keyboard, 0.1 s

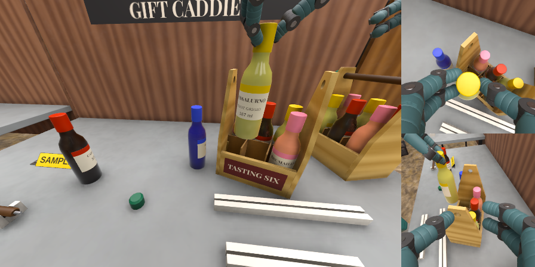R 307 -57 268, -84 51 20, 24 0 97, 34, tips 0 -26 145, 12 25 146, -12 25 146. L 97 -39 243, -14 82 56, 97 1 23, 18, tips 0 20 144, 12 -15 146, -12 -17 146. Base. Head 2 29. Camera 285, 0 48 88, 100 0 0

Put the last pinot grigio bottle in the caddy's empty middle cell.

L> d11 r1 w6 q3 x15
